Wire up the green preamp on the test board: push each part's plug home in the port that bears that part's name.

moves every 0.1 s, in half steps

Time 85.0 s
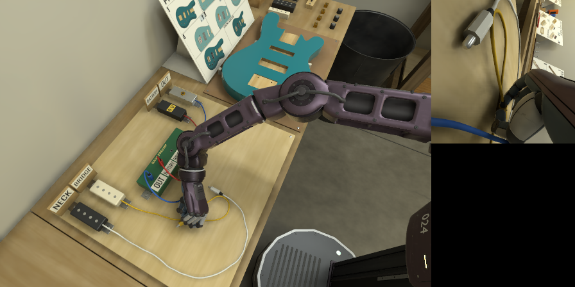C559 R481665291446571454565500424001t515530591i515550592m506536554r492533549l482533544e545600337

R503496495m500501499r500501498l500501499
R509490494
R522484488
R536476486
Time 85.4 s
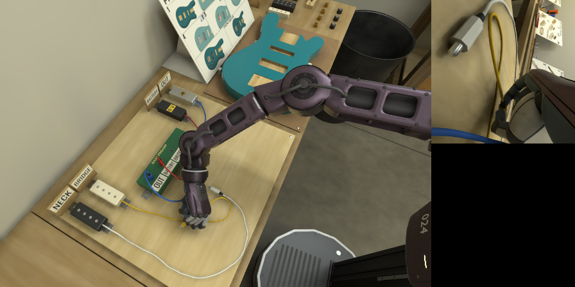C559 R484663290446571454565500424001t515530591i515550592m506537553r492534548l482534543e545598339

R543466486501502498500
R543458490499504497500m500501500r499501499l500501499
R534448499497514491500
R524440504492526483500
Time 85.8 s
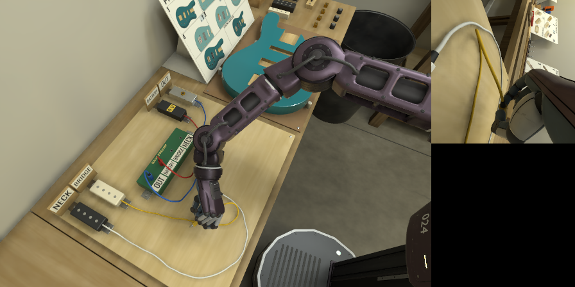C559 R491655290446572457560497420002t515530591i515550592m506538553r491535547l482535543e550589348

R517440507489540473500
R514444505485550468500
R511448505483556464500
R510448507483558464500
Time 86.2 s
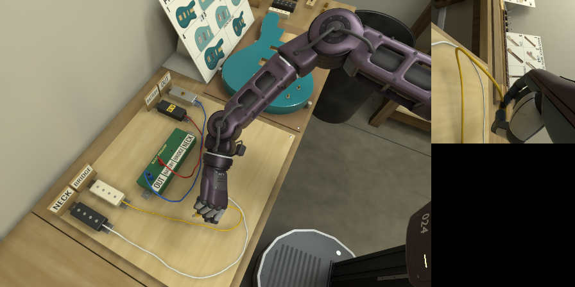C559 R493644292449580468527479406002t515530591i515550592m506538553r491535547l482535543e555580355

R505454511482558466500
R499458516481558468500
R490466525478558468500
R483472532475558469500
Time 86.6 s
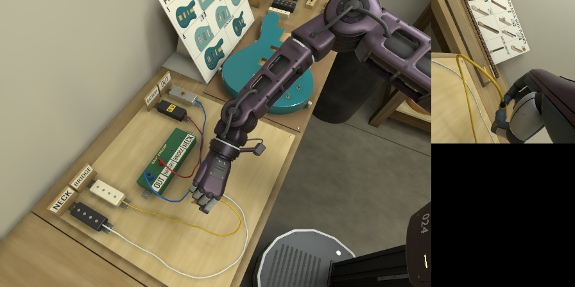C559 R493637296457587475483465408002t515530591i515550592m506538553r491535547l482535543e561573359

R480478537474558470500
R479482539475558473500
R478488543475558473500
R478496543472558474500
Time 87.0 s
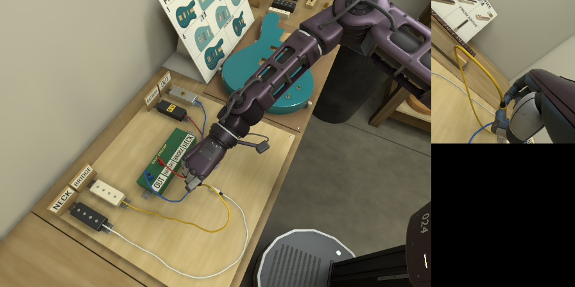C559 R488634304464590475442458430002t515530591i515550592m506538553r491535547l482535543e565573363

R480502544471558475500
R481504545470558477500
R483504547468558479500
R482506548467558480500
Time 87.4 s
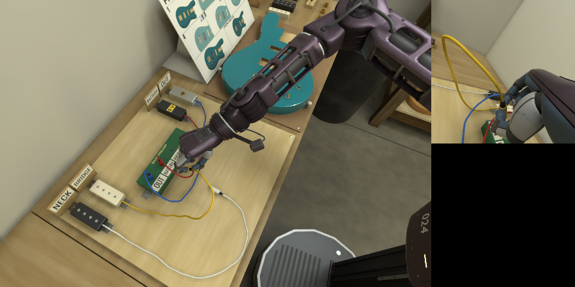C559 R485635313468589469415458468002t515530591i515550592m506538553r491535547l482535543e570578367

R482506548467560480500
R482506548466558482500
R483506547465560484500
R483506547464560485500
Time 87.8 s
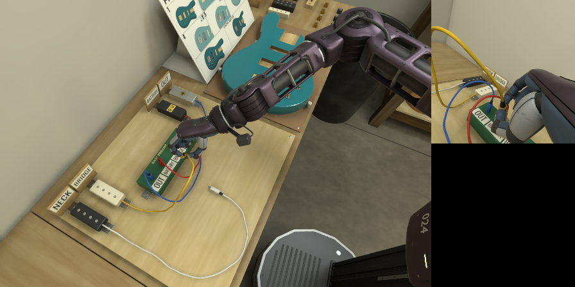C559 R481636323465585461406468514002t515530591i515550592m506538553r491535547l482535543e574588370

R483506547463560487500
R484506545465558488500
R484508542463558490500e499532494
R480512537464556493500e492530490
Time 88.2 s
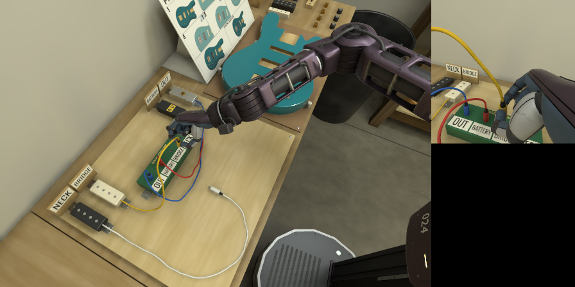C559 R477637332455578456418484556002t515530591i515550592m506538553r491535547l482535543e575596370

R475522534466554494500e484532484
R473532530470548494500
R472544524478534497500
R474548517488520499500
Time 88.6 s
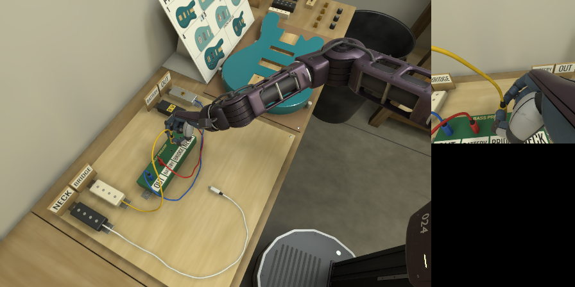C559 R471644338445571456437499578002t515530591i515550592m506538553r491535547l482535543e572603366

R483540508496510499500
R492528502
R498514496
hold
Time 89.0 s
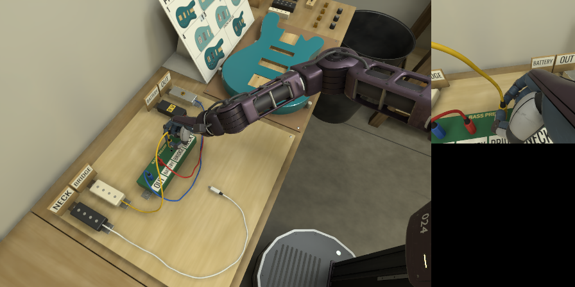C559 R469649339444571457440501580002t515530591i515550592m506538553r491535547l482535543e570607363

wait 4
R501496498
hold
hold
hold
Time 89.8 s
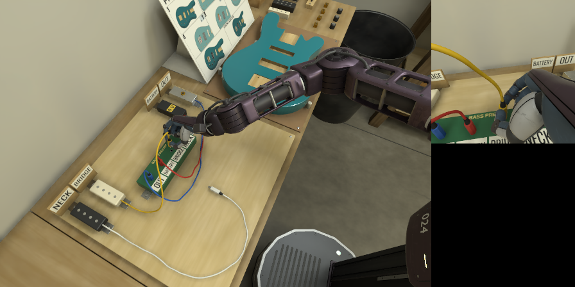C559 R469649339444571457440500580002t515530591i515550592m506538553r491535547l482535543e570607363

R502508494501500503500t502512493i503487493r500501500
R503518492t502516490i503484490
R503522492t502517490
R501516496i504484489
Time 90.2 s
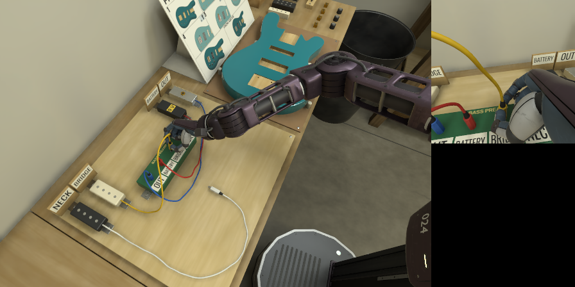C559 R470652338443571457440500580001t515530591i516550592m506538553r491536547l482535543e570609363

R499510497
R501506496i503483489
R501504496
hold
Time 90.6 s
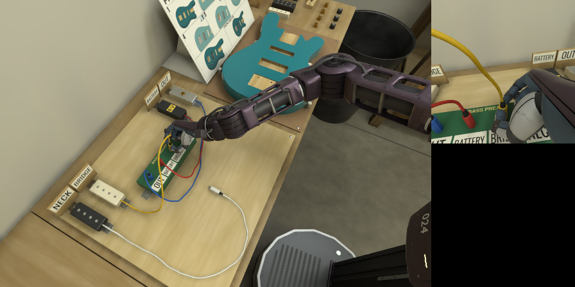C559 R469653338443570458440499580001t515530591i515550592m506538553r491536547l482535543e570610362

R499504494
hold
R501502496
hold
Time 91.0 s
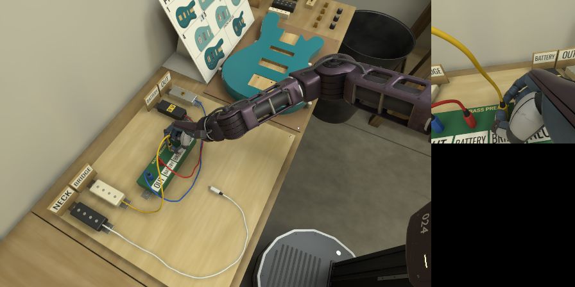C559 R469653338443570458440499580001t514530591i515550592m506538553r491536547l482535543e570610362

hold
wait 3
R501504498
R499506497
R501508496
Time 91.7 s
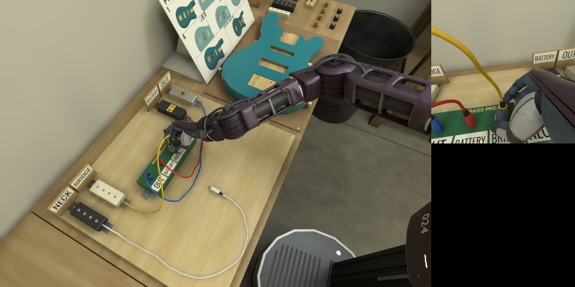C559 R469654338443570457440499580001t515530591i515550592m506538553r491536547l482535543e570611362

R501510496
R501510498
R501512498
R501514498
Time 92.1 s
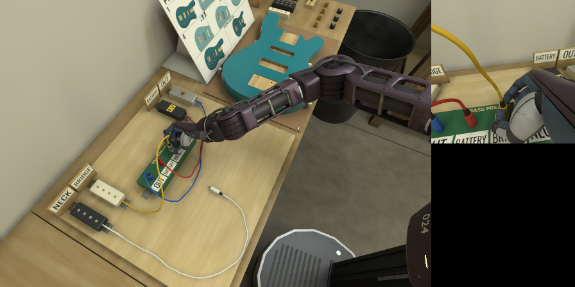C559 R469654338443570457439499580001t515530590i515550592m506538553r491536547l482535543e570611362

R501516498
R501516498
R501516498
R503516499e498500499
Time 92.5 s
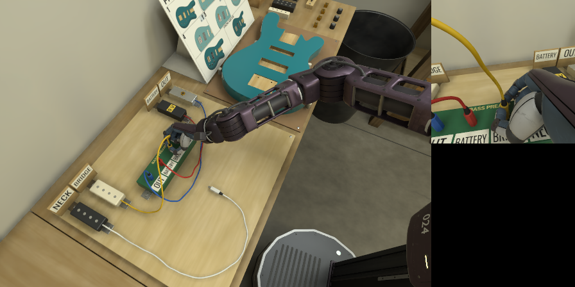C559 R469655338443570457439499580000t516531589i515549592m506538553r491536547l482535543e570612361

R501500498500500500500e502500501
R500492500500500500500i502489493
hold
Rt501513493i503488492
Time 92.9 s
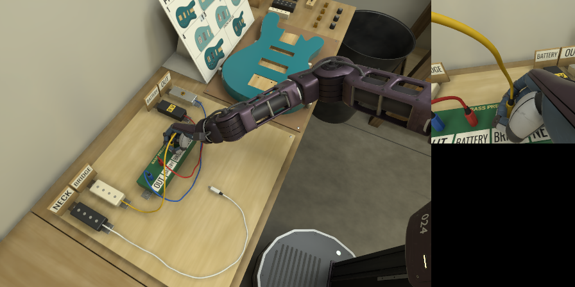C559 R468655337443570457439499579000t516535588i516544590m506538552r491536547l482535543e570612361

hold
hold
Rt501513492i503487491
hold
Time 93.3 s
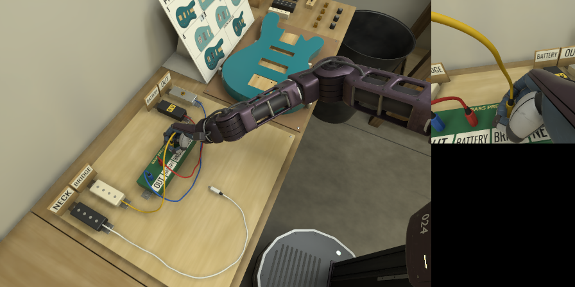C559 R468655337443570457439499579000t516536589i516544590m506538553r491536547l482535543e570611361

Rt501514492
R504500501502500497500
R504500501504500493500
R503500499507502490500t501514491i503486490
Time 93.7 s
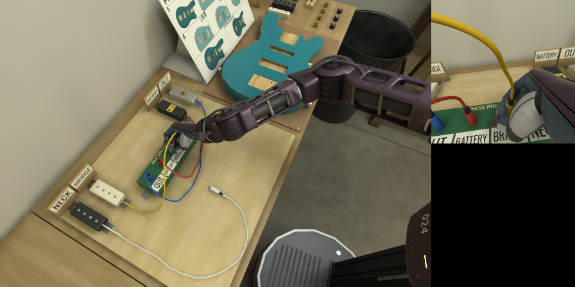C559 R469655337444571458439500579000t516536589i516544591m506538553r491536547l482535543e569611361

R501500498509502487500
R501500498509500487500
R499500497511500488500
R501502498508500491500
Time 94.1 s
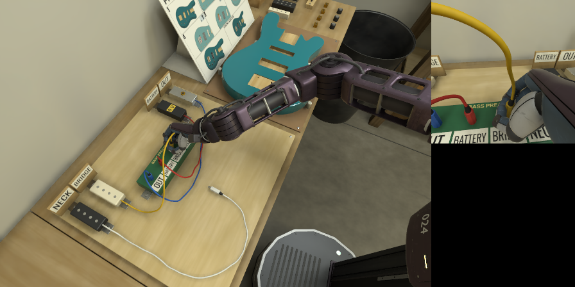C559 R469655337450578462439500580000t516536589i516544591m506538552r491536547l482535543e567608360

hold
hold
hold
R500500500t501513492i503487491
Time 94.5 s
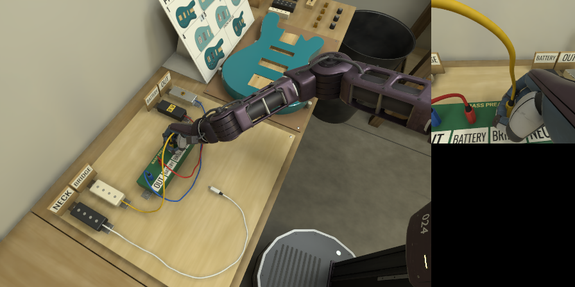C559 R469655337451579463439500580000t516536589i516544591m506538552r491536547l482535543e566608360

R499502497t500512493i502489492
R499502497t500511494i502489493
R499502497i502490493
R499500497t500510494
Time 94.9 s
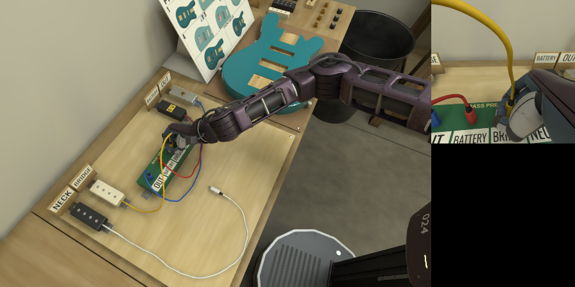C559 R468655337452580464440500580000t516536590i516544591m506538552r491536547l482535543e565608360

hold
Ri502490494
Ri502491494
Rt500509495
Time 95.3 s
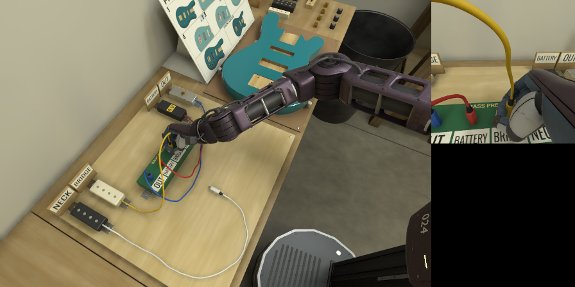C559 R468655337452580464439500580000t516536590i516544592m506538552r491536547l482535543e565608359

hold
hold
R501502498503500495500t501514491i503487490
R501502498506500492500t501515490i503486489
R501502498507500490500
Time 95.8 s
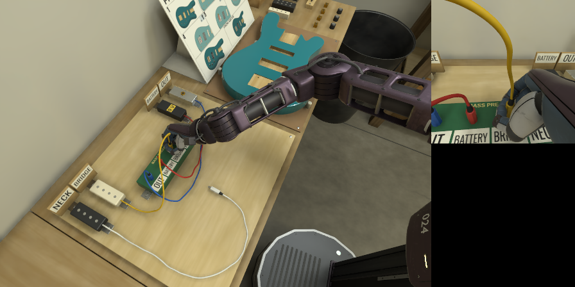C559 R468655337454581465439500580000t516536590i516543591m506538552r491536547l482535543e564607359

R503504499508500491500i503485489
hold
R502506501
R502506501501500498500
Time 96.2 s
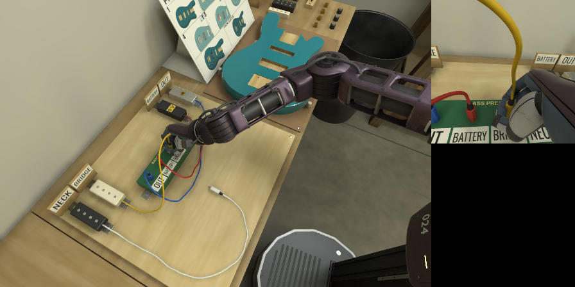C559 R468656337457584468439499579000t516536590i516543591m506538552r491536547l482535543e563606358

R502508501
hold
hold
Rt501516490
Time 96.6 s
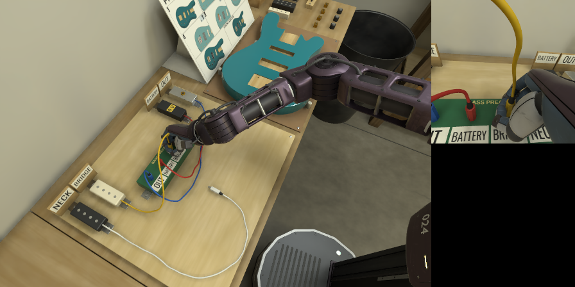C559 R468657337457585468439500579000t516536590i516543592m506538552r491536547l482535543e563606358

R503500499
hold
Rt501516489
hold
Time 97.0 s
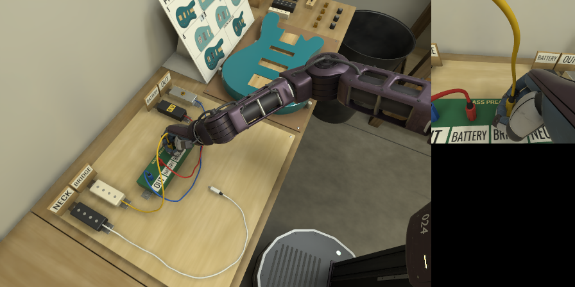C559 R468657337457585468439500579000t516536590i516543592m506538552r491536547l482535543e563606358

Rt500512493i502488492
Rt500509495i502491494
Rt499507496i501493495
Rt499505497i501495496
Rt499504498i501496497
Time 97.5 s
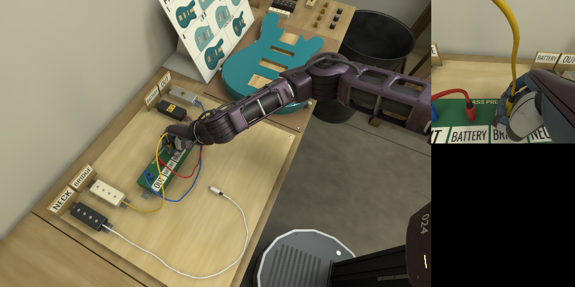C559 R468657337457585468439500579000t516536590i517544592m506538553r491536547l482535543e563606358

Rt499503498m500499501r500500501l500500501
Rt499503499i500497498m500499502
Rt499502499m500499503r500499502l501499502
Rm500499504r500499503l501499502
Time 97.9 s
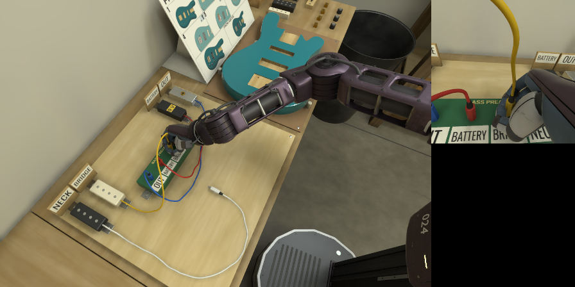C559 R468657337457585468439500579000t516535591i516544592m506537554r491535549l482534544e563606358

R503500499501500498500i500497498m500500502r500500501
R503500499510500492500t499501499i500499499m500501503r500500502l500500502
R504500501521500487500t499498500i500501499m500500504l500500503
R506500502526500483500t499497500i500503499r500498504
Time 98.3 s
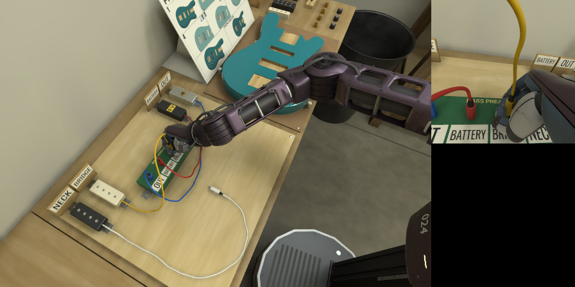C559 R468657337462589475439496579000t516534591i516546593m506537556r492535551l482534547e561605357

R506500502523500484500t499497500l500500502
R505500503514500490500m500500504r500499503
R503500502508500496500l500500501
Rm499500505r500500502
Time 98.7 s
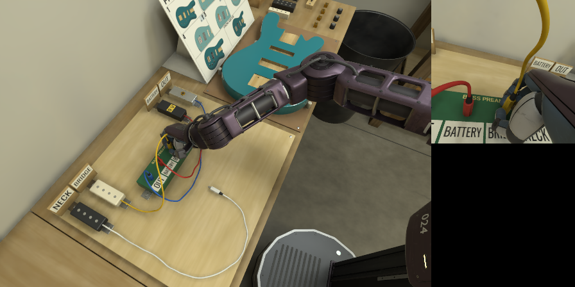C559 R469657338468593483438493579000t515531591i516550593m506537559r492533554l482534548e559604355

Ri499497498m499500505
Rt499500500m499500506r500500501
Ri500496497m500501506l500499501
hold
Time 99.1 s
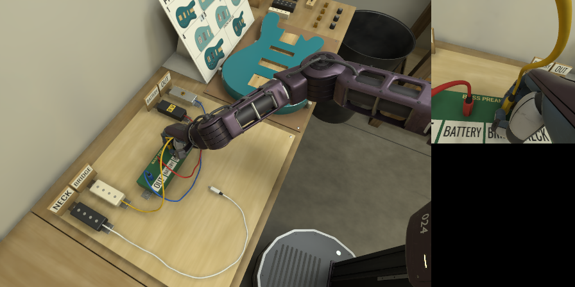C559 R469657338468593483438493579000t515530591i515550592m505536564r492533555l482533549e559604355

Ri500497498m500501503
Rt500504497i501496498m500500498l501500500
Rt501507496i501495498r500500498l501500498
R501498498504500493500t501509495i501493497m500500497e493490496
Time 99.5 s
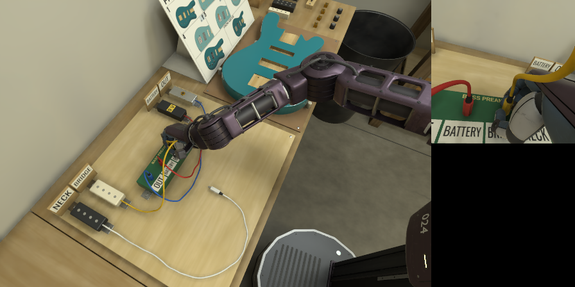C559 R469657338468593483438493579000t515531590i516548591m505537563r492533555l482533549e559604355

R502496497512500486500m500500497r500500497e480480487
R502496497516500480500t500506498i500497499m500500497l501500498
R504498498517500478500r500500498
R504498498511500483500t500504498m500500497r500500498l500500498
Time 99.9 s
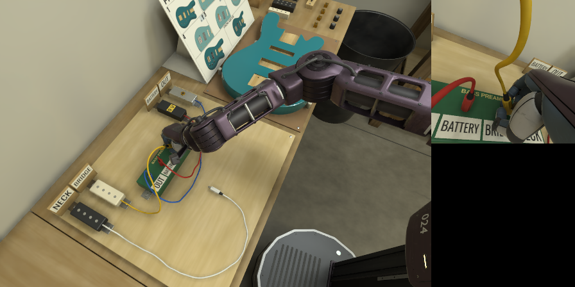C559 R470657339480598493438493578000t515533590i515548591m505537560r492533552l483533547e555600352

R501498498506500492500i500497499r500500498l500500498
R501498498t500502499m500500497r500500498
Rt500501500i500498500r500501499l500501499
hold
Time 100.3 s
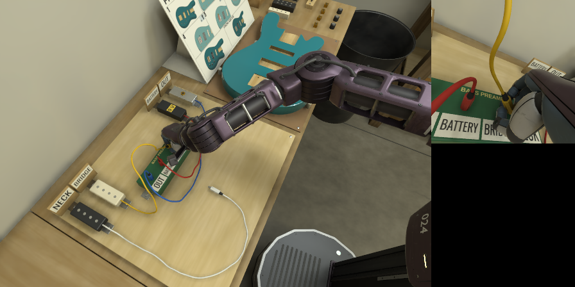C559 R470657339482598494437494578000t515534590i516546591m505537556r492533550l482534545e553600350

Rr500502500l500501501
Rm500500501l500500501
Rr500500501l500500502
Rm500500502
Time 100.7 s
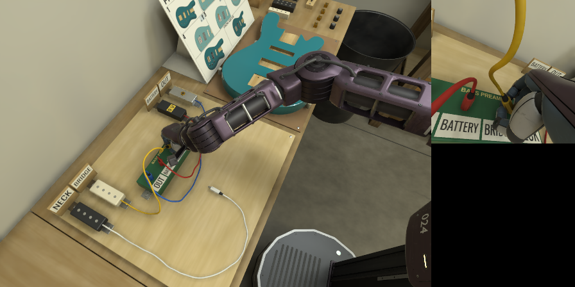C559 R470657339482598494437494578000t515534590i516546592m505537557r492534551l482534546e553600350

Rr500500502l500499501
Rm500500502l500499501
Rm500500502
Rm500500502r500500501l501500501
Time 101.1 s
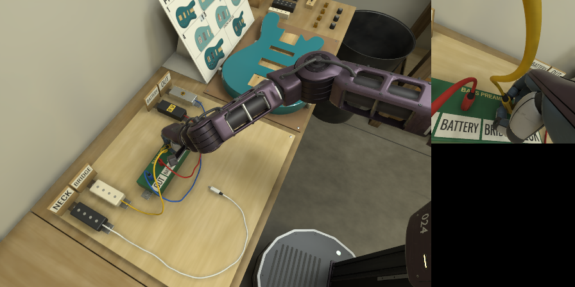C559 R470657339482598494437494578000t515534590i515546592m505537558r492535552l482533547e553600350

Rm500500502
Rm500500502r500499501
Rl500500501
Rm500500502
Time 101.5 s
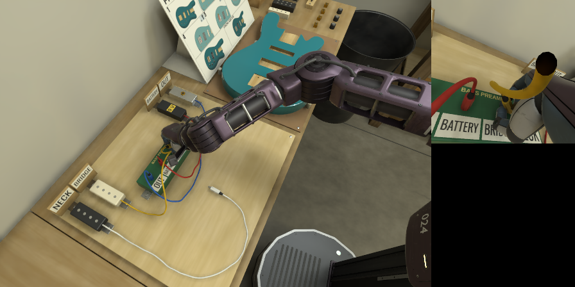C559 R470657339482598494437494578000t515534590i515547592m505536559r492534553l482533548e553600350

Ri500499499
Rm500500502r500500501
hold
Ri500499499
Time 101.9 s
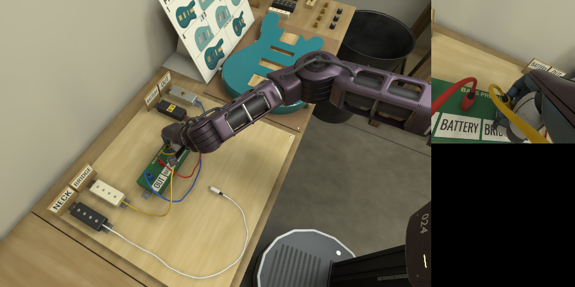C559 R470657339482598494437494578000t515534590i515547592m505536559r492534554l482533549e553600350

hold
hold
hold
hold
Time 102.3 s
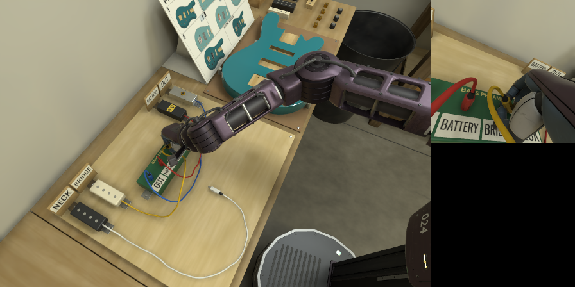C559 R470657339482598494437494578000t515534590i515547592m505536559r492534554l482533549e553600350

hold
hold
hold
hold
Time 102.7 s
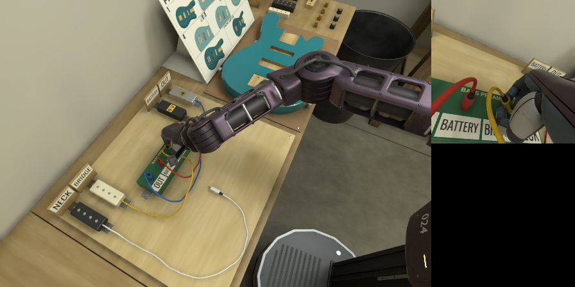C559 R470657339482598494437494578000t515534590i515547592m505536559r492534554l482533549e553600350

hold
hold
hold
hold
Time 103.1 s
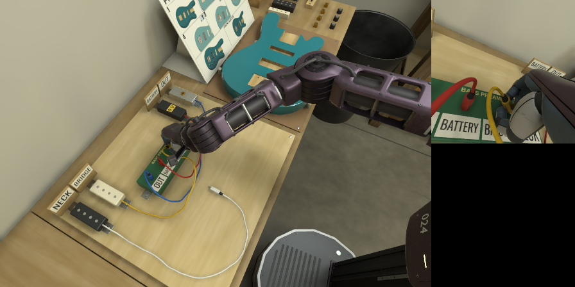C559 R470657339482598494437494578000t515534590i515547592m505536559r492534554l482533549e553600350

hold
hold
hold
hold
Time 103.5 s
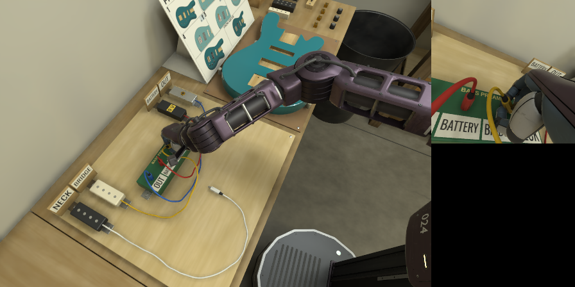C559 R470657339482598494437494578000t515534590i515547592m505536559r492534554l482533549e553600350

hold
hold
hold
hold
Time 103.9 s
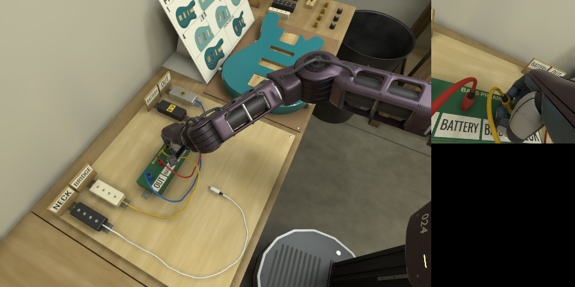C559 R470657339482598494437494578000t515534590i515547592m505536559r492534554l482533549e553600350

hold
hold
hold
hold
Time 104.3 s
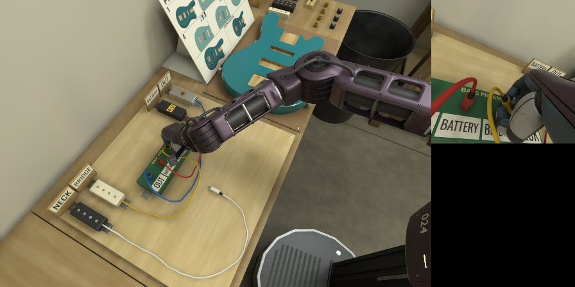C559 R470657339482598494437494578000t515534590i515547592m505536559r492534554l482533549e553600350

hold
hold
hold
hold
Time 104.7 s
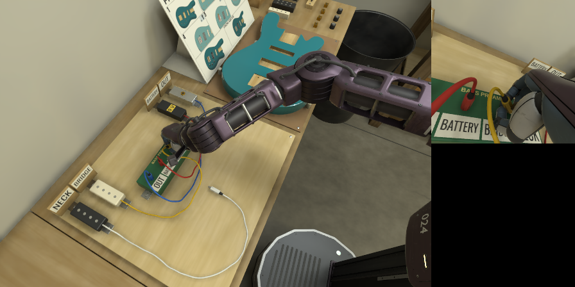C559 R470657339482598494437494578000t515534590i515547592m505536559r492534554l482533549e553600350

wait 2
R502494497
R502488497
R505480496
R508474496502498501500
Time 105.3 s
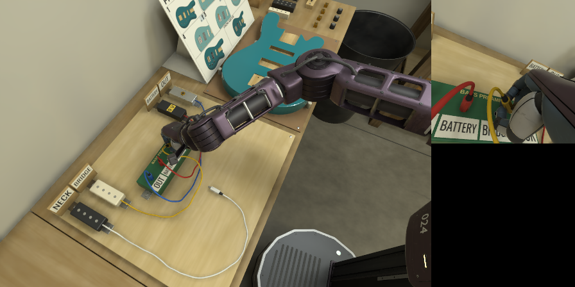C559 R470655338482598494437494578000t515534590i515547592m505536559r492534554l482533549e554599351

R513472492504494501500
R518472488510486499500
R524476482514476500500
R528480480519470501500
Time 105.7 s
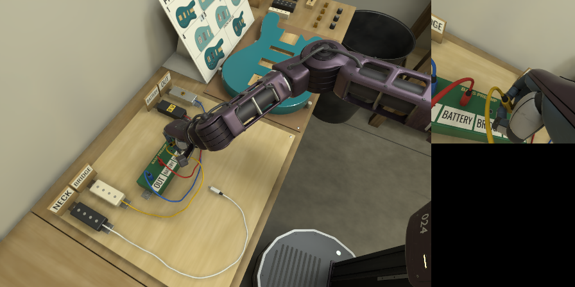C559 R474650336482598499429488569000t515534590i515547592m505536559r492534554l482533549e556596354

R531484480522468500500
R531484480522466500500e517478521
R529484479522464500500
R527486477522464500500
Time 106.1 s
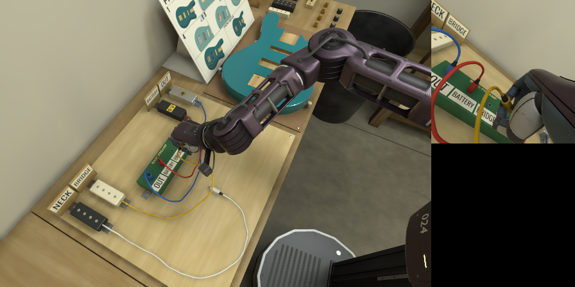C559 R480647333481598509415479548000t515534590i515547592m505536559r492534554l482533549e560592359

R527490475523466501500
R526492472522466500500
R526494469522466500500
R524494468522466500500
